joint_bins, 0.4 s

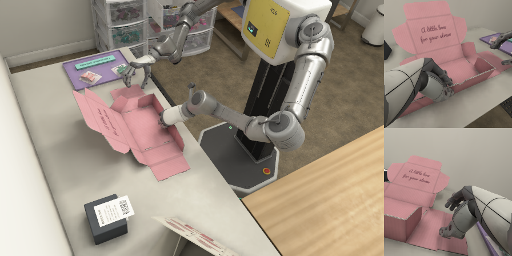R joints 9 45 -43 115 -15 -42 89, 592 -207 68, 41 37 -83, 91 -15 38, 56, tips 13 15 134, 25 87 136, 7 87 135, -11 87 132. L joints 59 49 -95 115 15 -42 117, 556 26 54, -14 -47 -87, -99 11 10, 0, tips 17 -40 134, 25 -53 134, 7 -54 133, -11 -54 130. Torso joints 767. Base. Camera 1047 842 1095, -41 -52 -75, -86 50 11

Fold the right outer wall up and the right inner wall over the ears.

82 104 168 130 86 143 166 138 128 128 128 128 128 128 128 128 128 128 128 128 171 131 112 127 211 146 109 1 128 128 128 128 128 128 128 128 128 128 128 128 129 128 128 128
